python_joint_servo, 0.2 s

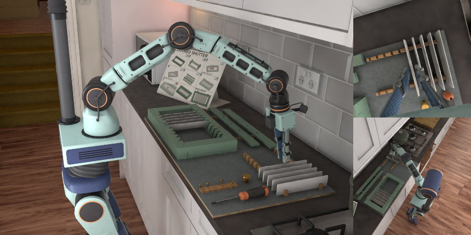R joints 18 50 -19 70 24 54 -42, 629 -297 90, 20 -1 -98, -1 -100 1, 19. Torso joints 423. Base. Camera -135 -1335 712, 30 88 -36, 95 -32 1
arm.servo_j([0.311, 0.872, -0.331, 1.214, 0.423, 0.938, -0.728])
arm.gripper.move(0.019)
torso.move(0.423)
base.move(0.000, 0.000, 0.000)

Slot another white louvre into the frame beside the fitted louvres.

arm.servo_j([0.311, 0.872, -0.328, 1.228, 0.427, 0.918, -0.733])
